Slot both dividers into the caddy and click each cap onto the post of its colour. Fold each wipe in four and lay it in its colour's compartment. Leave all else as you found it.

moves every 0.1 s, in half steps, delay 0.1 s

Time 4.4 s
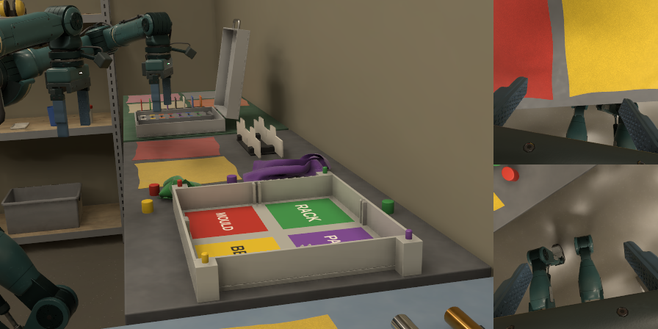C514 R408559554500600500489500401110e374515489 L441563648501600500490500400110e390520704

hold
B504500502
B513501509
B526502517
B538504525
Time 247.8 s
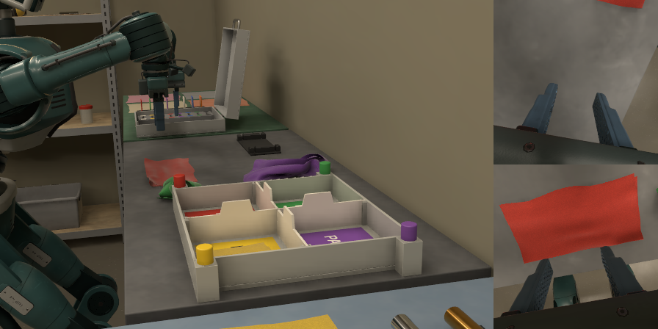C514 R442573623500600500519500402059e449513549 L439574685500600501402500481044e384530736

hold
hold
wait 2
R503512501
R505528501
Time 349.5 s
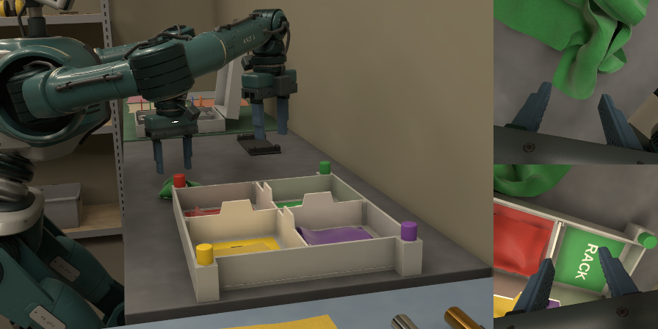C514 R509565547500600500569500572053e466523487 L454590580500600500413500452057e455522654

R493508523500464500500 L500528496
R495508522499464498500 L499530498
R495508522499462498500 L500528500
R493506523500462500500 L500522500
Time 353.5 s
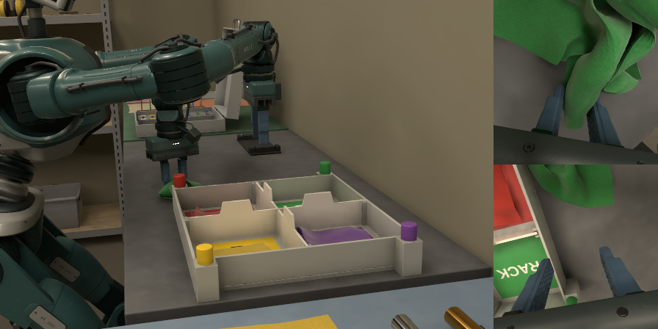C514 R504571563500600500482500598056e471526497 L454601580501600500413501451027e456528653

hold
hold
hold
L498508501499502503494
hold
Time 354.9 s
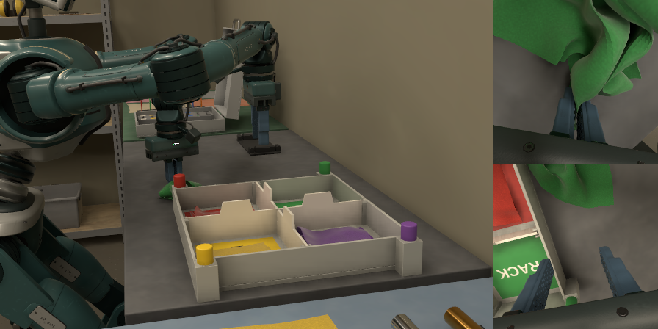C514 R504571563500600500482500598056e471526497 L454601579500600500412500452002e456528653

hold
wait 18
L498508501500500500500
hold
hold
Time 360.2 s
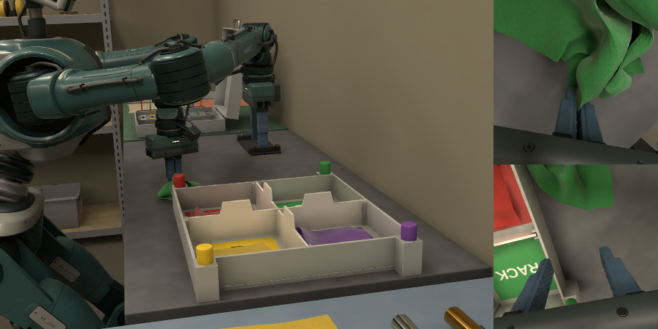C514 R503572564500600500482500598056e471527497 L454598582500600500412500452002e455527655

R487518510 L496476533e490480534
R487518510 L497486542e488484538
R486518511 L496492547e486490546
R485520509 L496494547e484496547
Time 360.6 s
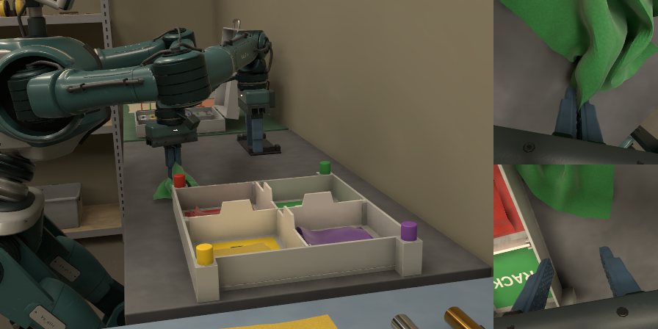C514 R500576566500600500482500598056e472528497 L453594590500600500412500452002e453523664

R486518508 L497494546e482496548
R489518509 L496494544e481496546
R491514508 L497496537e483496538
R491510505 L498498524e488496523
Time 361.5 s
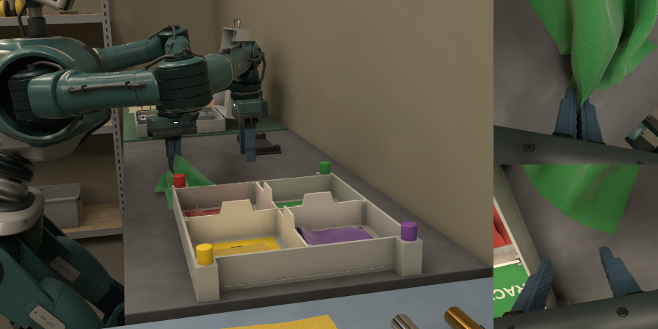C514 R497581568500600500482500598056e472530498 L452593601501600500412501452002e448522675

R492512510500516500500
R489518516500524500500
R488520519500532500500
R487522522500536500500
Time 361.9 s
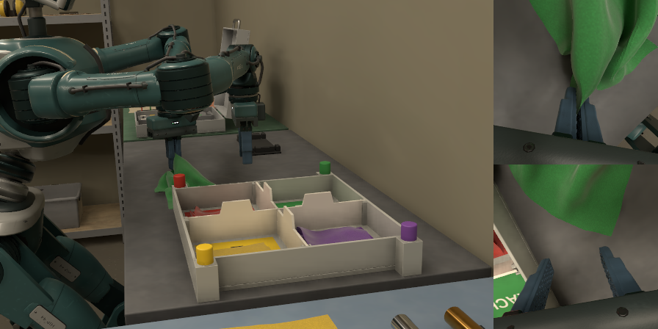C514 R495583570500600500496500600056e473531500 L452593601501600500412501452002e448522675

R486522523501536502500e506504513
R485524521501536502500e506502517
R486526520500536500497
R488534519500530500500
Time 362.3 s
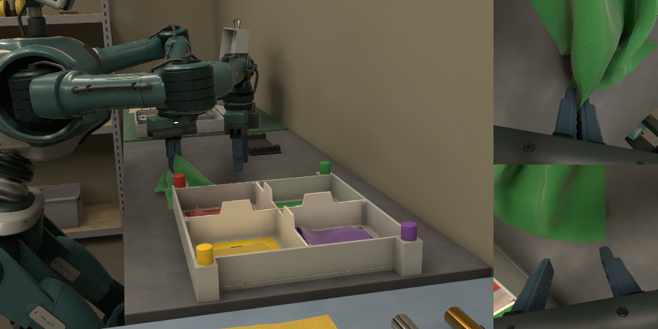C514 R492589575500600500524500597055e474533503 L452593601501600500412501452002e448523675

R490542515501524502500
R495548508500514500500
R499546503
R500532500500500500500
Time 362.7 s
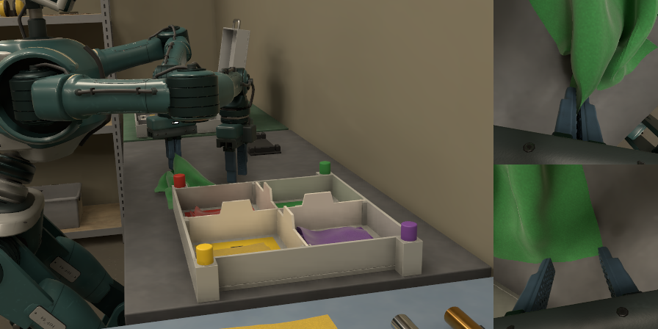C514 R490598578500600500538500593053e475537505 L452593601501600500412501452002e448522675

R500518500
R500510500
R500508500
R502508499
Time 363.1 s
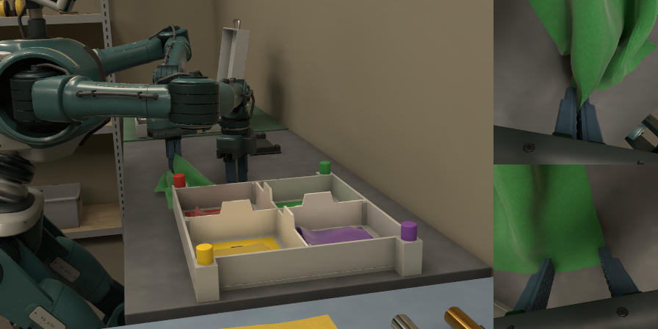C514 R490602578500600500538500593053e475539505 L452593601501600500412501452002e448522675

R500510500
hold
hold
R499510498500500500495
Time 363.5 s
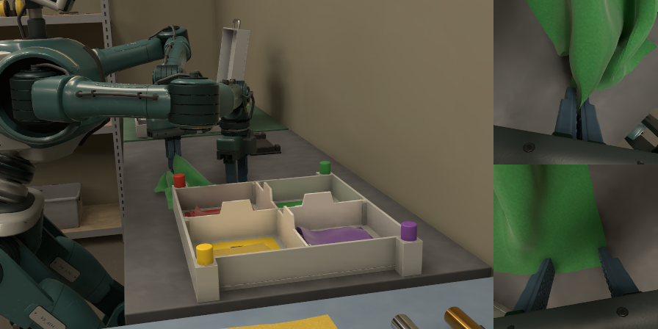C514 R490602578500600500538500593053e475539505 L452593601501600500412501452002e448522675

hold
hold
R501508502503500501500
hold
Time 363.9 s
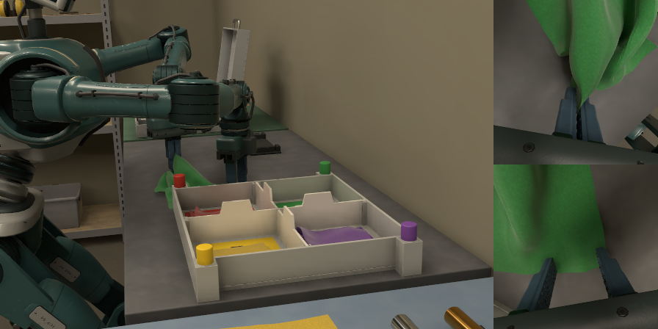C514 R490602577500600499538501593049e475539505 L452593601501600500412501452002e448522675

R500510500502500499497
R500510500502500499509
hold
R500510500503500501494
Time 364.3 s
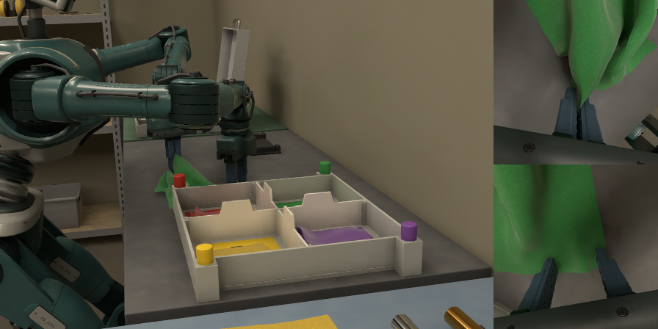C514 R490602578500600499538501593048e475539505 L452593601501600500412501452002e448522675

hold
hold
hold
R500510500500500500493
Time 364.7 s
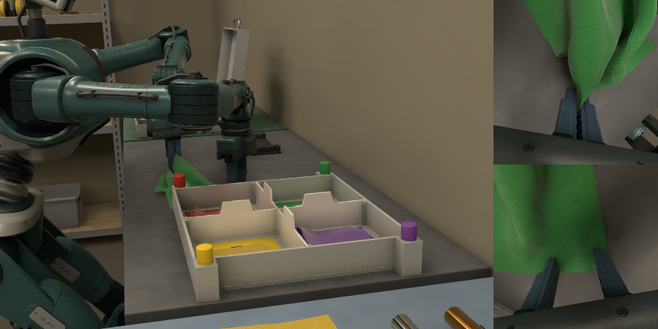C514 R490602578500600500538500593042e475539505 L452593601501600500412501452002e448522675

hold
hold
hold
R500510500503500501494
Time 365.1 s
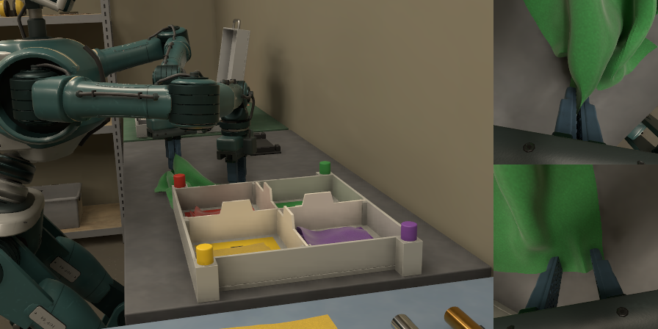C514 R490602578500600499538501593035e475539505 L452593601501600500412501452002e448522675

hold
hold
hold
R500510500500500500494
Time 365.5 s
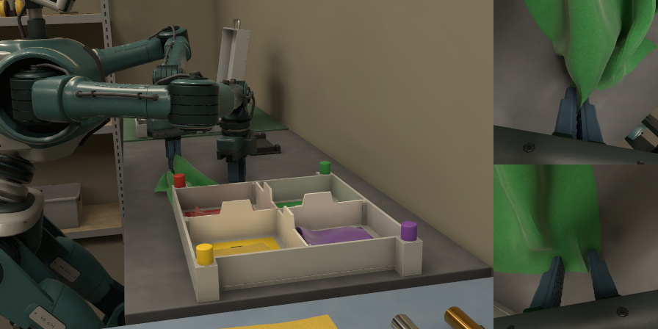C514 R490602578500600500538500593029e475539505 L452593601501600500412501452002e448522675

hold
hold
hold
R500510500502500499494
hold
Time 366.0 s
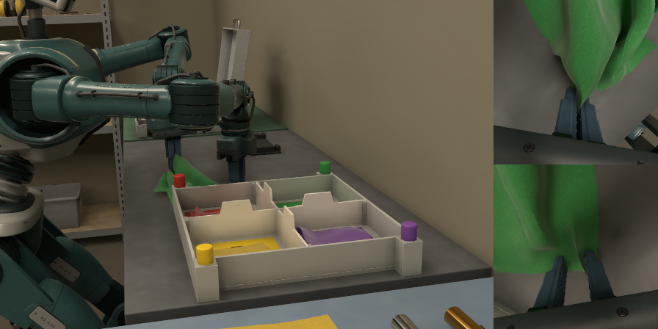C514 R490602578500600499538501593019e475539505 L452593601501600500412501452002e448522675

hold
hold
R500510500501500502493
hold
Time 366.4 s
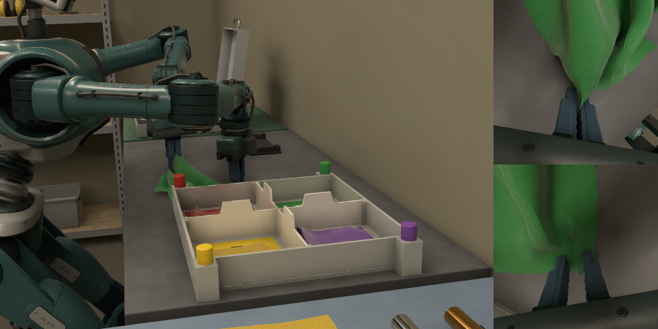C514 R490602578500600500538500593012e475539505 L452593601501600500412501452002e448522675

hold
hold
R499510498500500500496
hold
hold
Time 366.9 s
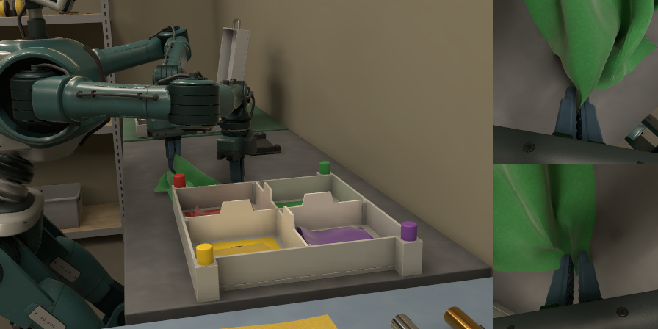C514 R490602578500600500538500593007e475539505 L452593601501600500412501452002e448522675

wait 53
R501502497500502500500 L503498501498498501500
R502492499500504500500 L503494505
R501478502500506500495 L502488508500496500500
R501466502500506500500 L502484508
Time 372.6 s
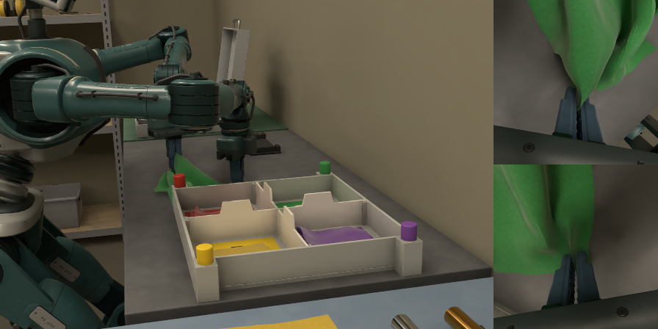C514 R491601578500600500540500592005e475538505 L453592602500600500413500451002e447522676

R501464502500508500500 L502484508500496500500
R502464503500508500500e500478500 L503484510501494502500
R502464503500508500500e501478506 L502484511501494502500
R502464503500508500500e500476504 L502486508500496500500
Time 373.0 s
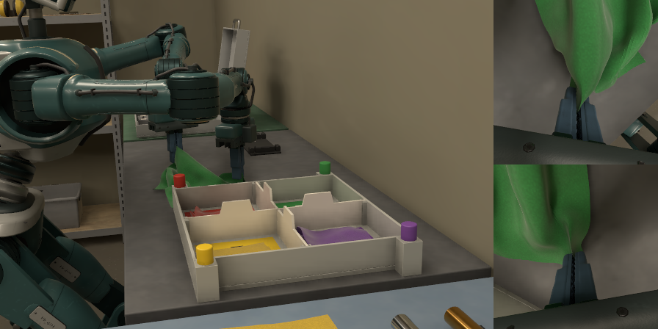C514 R491593578500600500545500589002e475534505 L453588604500600500415500447002e446519678

R501472502501506502500e500486504 L501490506
R500480500501504502500 L501490506500498500500
R502490499500502500500
hold
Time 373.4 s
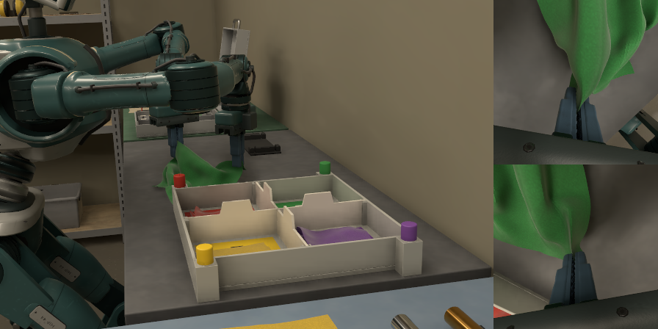C514 R491587579500600500548500588002e475532505 L454586605500600500416500446002e445519679

hold
hold
hold
R502492503500506500500 L507492508
R505480509500510500500 L515480517500502500500
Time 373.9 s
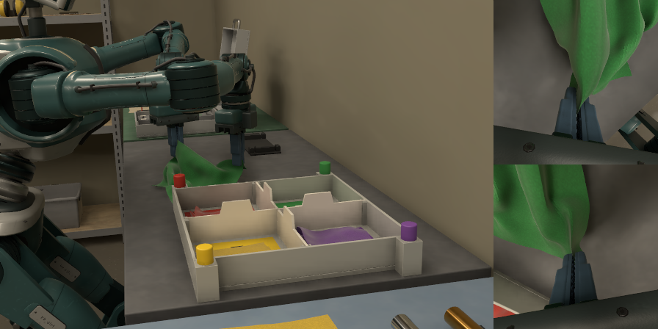C514 R491587579500600500549500587002e475532506 L454586606500600500416500446002e444519680

R509468511500514500500 L524468528500504500500
R511462514500518500500 L529460536500506500500
R514458515500520500500 L531456540500506500500
R511458514500520500500 L531456540500506500500
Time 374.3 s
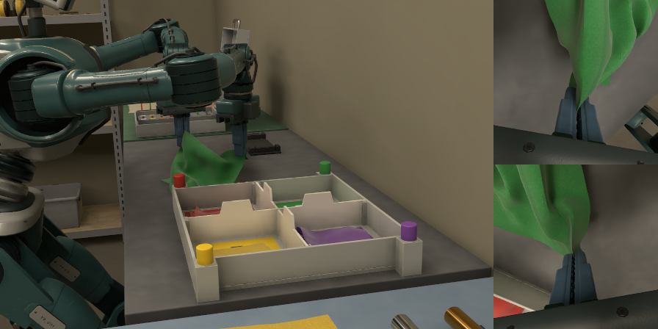C514 R494580581500600500559500581002e476528509 L459578612500600500414500449002e440516686

R513458513500520500500 L533456539500506500500
R514460515500520500500 L533454539500506500500
R513460518500520500500 L531456540500506500500e478484518
R512460516500520500500 L531458540500508500500
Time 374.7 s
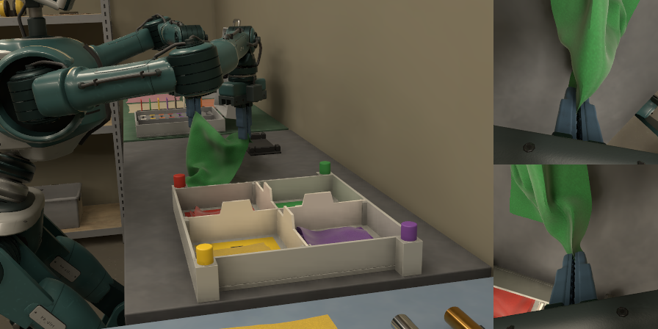C514 R497571585500600500570500571002e476524514 L466569621500600500412500453002e435514690

R512460516500520500500 L533458539500508500500
R513462518500520500500e498474524 L535462539500506500500
R515464521501520502500e499474529 L539464542500508500500
R515466521500522500500 L539466542500510500500
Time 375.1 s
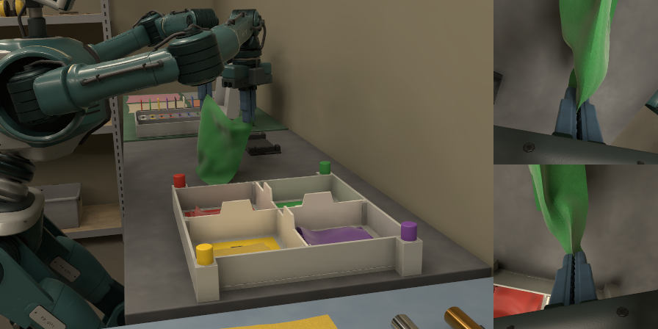C514 R499562588500600500580500560002e476519519 L473560630500600500409500458002e432512693

R513468522500522500500 L541470541501512497500
R514468524500522500500 L544472541501512497500
R517470527500522500500 L545474543500512500500
R517472527500522500500 L545474543500512500500
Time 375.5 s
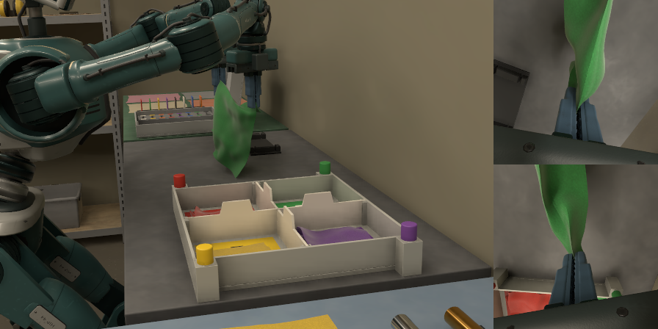C514 R503555593500600500589500546002e476515527 L482553639500600500406500466002e432512693

R517474527500522500500 L545474543500512500500e504488491
R517474527500522500500 L544474541502512499500e505488490
R518472529500522500500 L545474543502512499500e509494488
R515474528500520500500 L544476541500512500500e512498486
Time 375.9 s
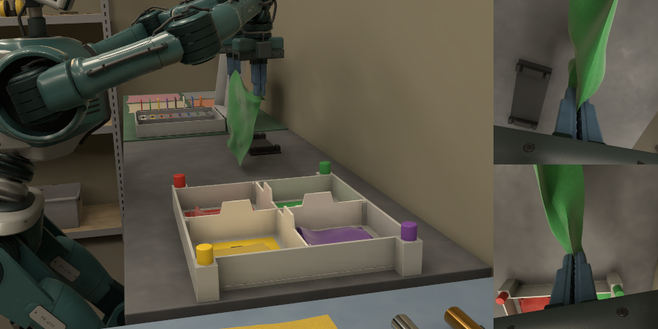C514 R506549600500600500595500530002e474512536 L492547648500600500403500475002e433511691

R512480523500516500500 L537480534500510500500e510494485
R509486515500514500500 L528486523501506497500
R505492509 L514492512
L505496504500502500500
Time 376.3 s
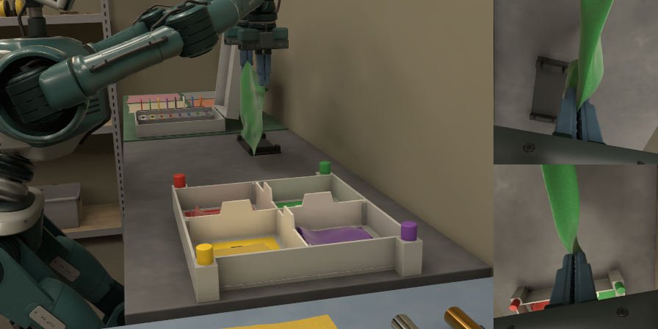C514 R509545604500600500598500519002e473510542 L499544655500600500402500480002e435510688

R500500500
hold
hold
hold
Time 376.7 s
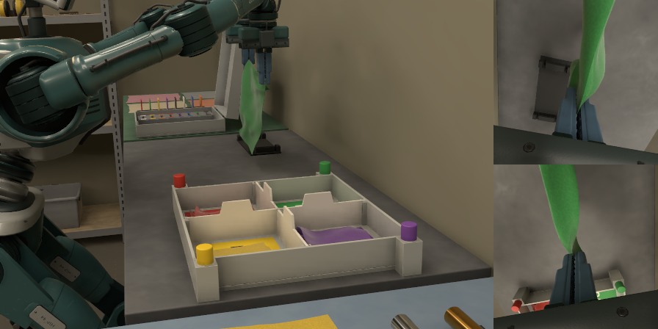C514 R509545604500600500598500519002e473510542 L499543655500600500402500481002e435510688

hold
hold
hold
hold
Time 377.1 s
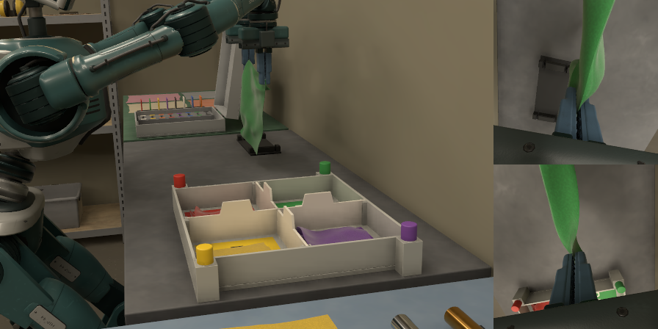C514 R509545604500600500598500519002e473510542 L499543655500600500402500481002e435510688

hold
hold
hold
hold
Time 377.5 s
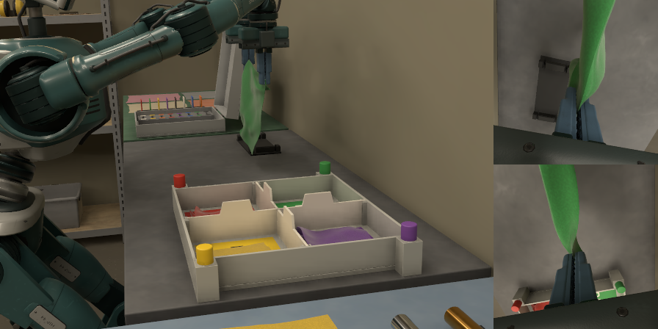C514 R509545604500600500598500519002e473510542 L499543655500600500402500481002e435510688

hold
hold
hold
hold
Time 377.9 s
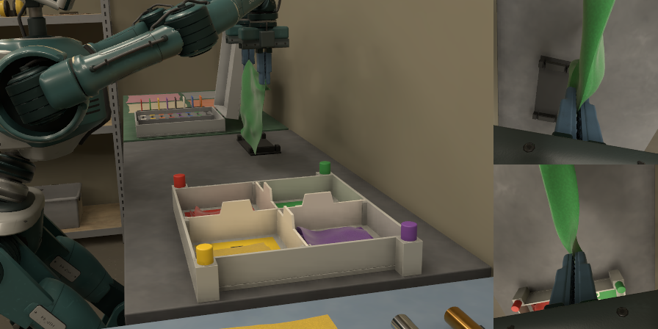C514 R509545604500600500598500519002e473510542 L499543655500600500402500481002e435510688

hold
hold
hold
hold
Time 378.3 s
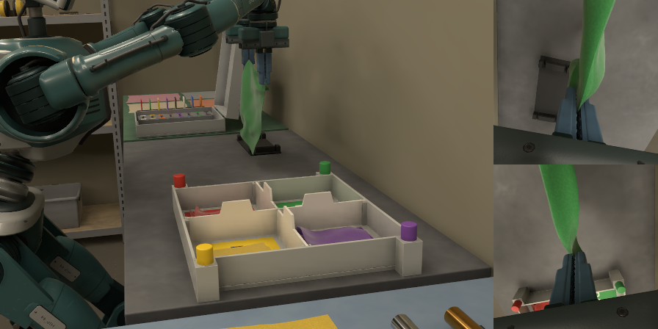C514 R509545604500600500598500519002e473510542 L499543655500600500402500481002e435510688

R486500497 L485506498
R469498495 L470510493
R451496492 L452514490
R440494490e501490462 L441518487
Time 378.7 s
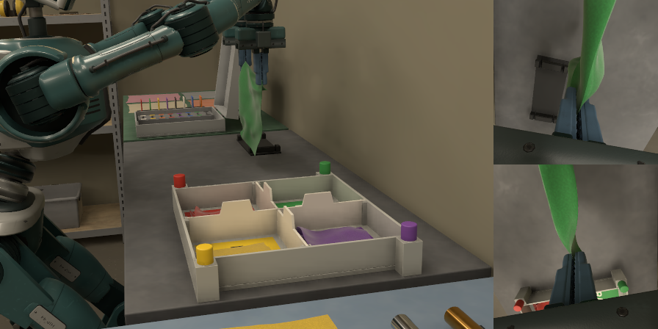C514 R504545604500600500598500519002e473510538 L495545654500600500402500481002e432511692

R434496488e499488463 L435522485
R433496489 L435522485
R433496489 L435520485
R433496489 L433520486
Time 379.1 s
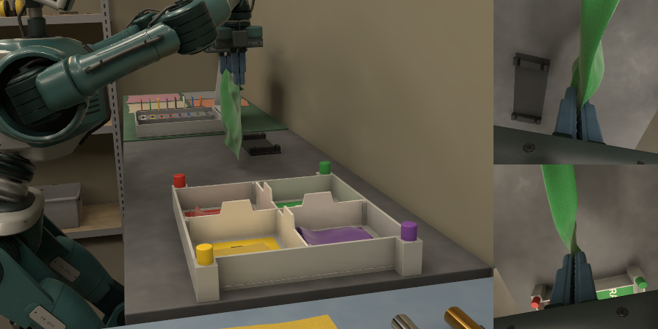C514 R490544601500600500598500519002e473508530 L481549651501600500402501481002e424513700

R433496489 L433520486e468504524
R433496489 L435522485e469500521
R434496488 L435520485
R434496488 L435520485
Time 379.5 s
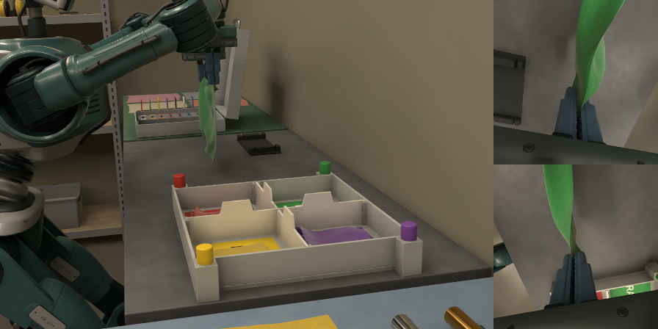C514 R476543599500600500598500519002e473506526 L467554648501600500402501481002e418514705

R434498488e493486488 L433518486
R434498488e492484491 L433516486
R434502488e493486492 L433514486
R433502486 L433512486
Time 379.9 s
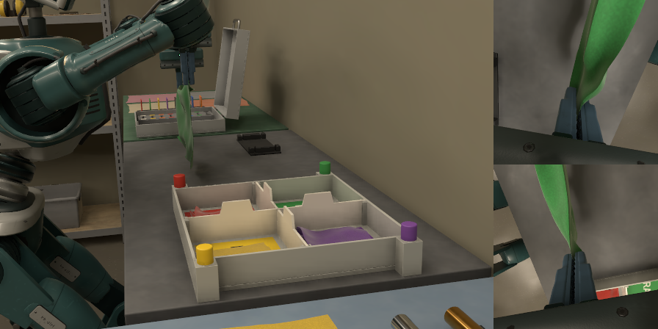C514 R461543596501600500598499519002e471503524 L452558645501600500402501481002e412516708

R433504486 L433512486
R434504488 L434512488
R448502492 L447508490499500503500
R464502494 L463506492
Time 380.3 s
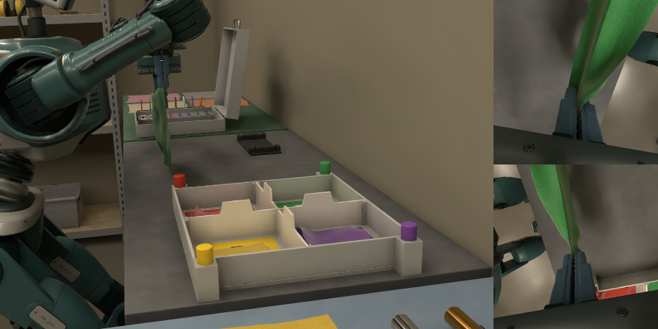C514 R447543593501600500598499519002e470501524 L438560642501600500402501481002e407517710

R481502495 L481504495
hold
hold
hold
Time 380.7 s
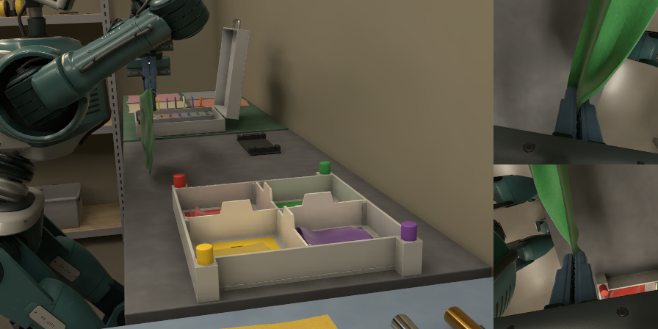C514 R444544593500600500598500519002e470500524 L434561641500600500402500481002e407517711

hold
hold
hold
hold
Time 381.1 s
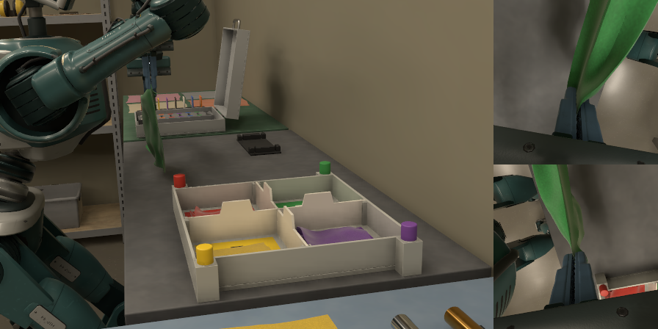C514 R444544593500600500598500519002e470500524 L434561641500600500402500481002e407517711

hold
hold
hold
hold
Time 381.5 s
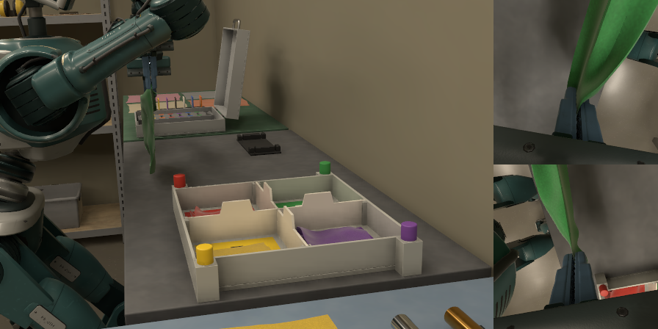C514 R444544593500600500598500519002e470501524 L434561641500600500402500481002e407517711

hold
hold
hold
hold
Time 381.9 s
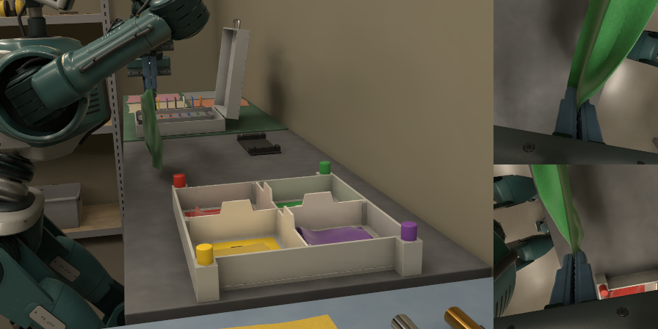C514 R444544593500600500598500519002e470501524 L434561641500600500402500481002e407517711

hold
hold
hold
hold
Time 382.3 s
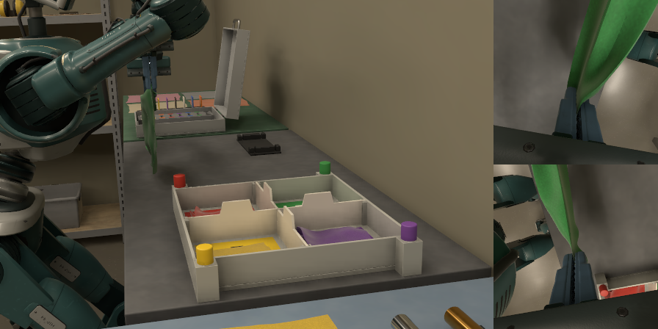C514 R444544593500600500598500519002e470500524 L434561641500600500402500481002e407517711

hold
hold
hold
hold
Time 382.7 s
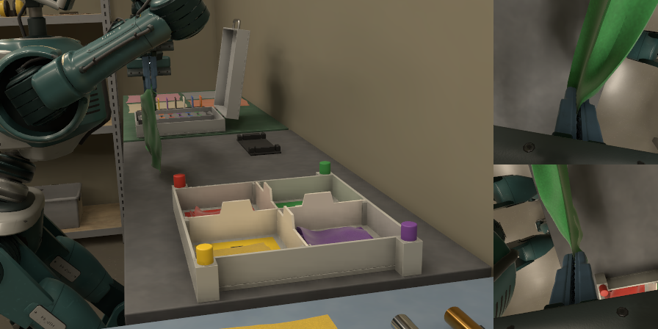C514 R444544593500600500598500519002e470500524 L434561641500600500402500481002e407517711

hold
hold
hold
hold
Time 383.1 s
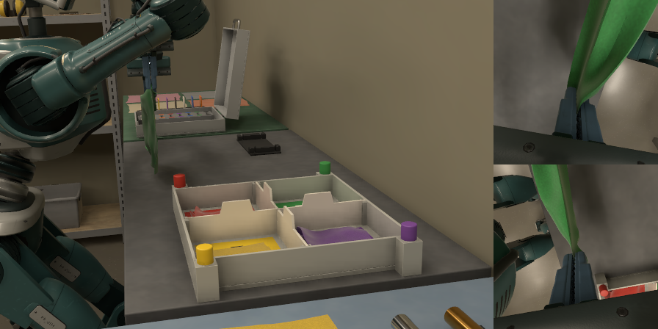C514 R444544593500600500598500519002e470500524 L434561641500600500402500481002e407517711

hold
hold
hold
hold
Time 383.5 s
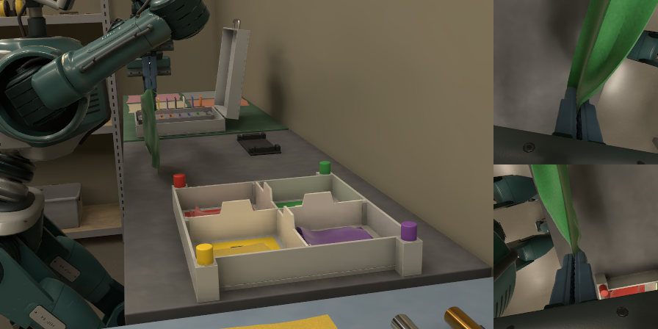C514 R444544593500600500598500519002e470500524 L434561641500600500402500481002e407517711

hold
R501508502 L502514499
R503516501 L503528498
R504518500 L505534497
R505518501 L504534495e506506499
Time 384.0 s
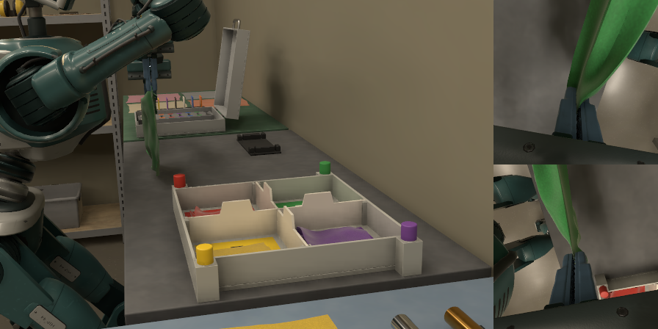C514 R444546593500600500598500519002e470502524 L435565641500600500402500481002e408519711

R504518502 L504536495
R505520501 L507534496
R518526503 L517534501
R533530504 L529534506
